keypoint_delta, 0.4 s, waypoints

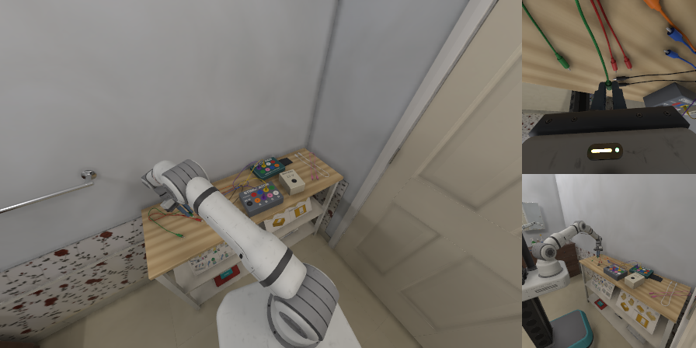R -348 712 484, 48 86 -18, 42 -5 91, 11. Base. Head -18 43. Camera 793, 0 68 73, 100 0 0

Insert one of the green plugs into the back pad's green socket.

R658438587422532554417531532
